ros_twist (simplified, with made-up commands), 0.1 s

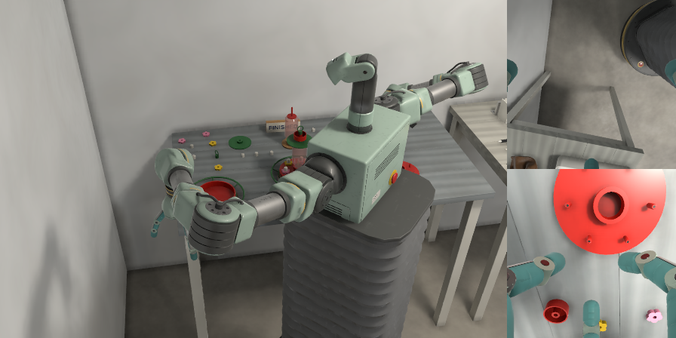R 138 -535 103, 0 0 -100, -16 99 0, 58, tips 0 -37 147, 32 19 146, -32 18 146. L 303 421 317, 0 0 -100, 0 -100 0, 142, tips 0 82 147, 71 -41 147, -71 -41 147. Base. Camera -492 1156 1352, 48 -63 -61, -81 -59 -2

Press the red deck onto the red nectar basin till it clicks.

right_twist: {linear: {x: -0.146, y: -0.045, z: -0.064}, angular: {x: 0.00, y: 0.00, z: 0.00}}
right_gripper: {position: 0.058}
right_thumb: {thumb_x: 0.000, thumb_y: 0.000, thumb_z: 0.000}
right_index: {index_x: 0.000, index_y: 0.000, index_z: 0.000}
right_middle: {middle_x: 0.000, middle_y: 0.000, middle_z: 0.000}
left_twist: {linear: {x: -0.004, y: 0.001, z: 0.001}, angular: {x: 0.00, y: 0.00, z: 0.00}}
left_gripper: {position: 0.142}
left_thumb: {thumb_x: 0.000, thumb_y: 0.000, thumb_z: 0.000}
left_index: {index_x: 0.000, index_y: 0.000, index_z: 0.000}
left_middle: {middle_x: 0.000, middle_y: 0.000, middle_z: 0.000}
cmd_vel: {linear: {x: 0.000, y: 0.000}, angular: {z: 0.00}}
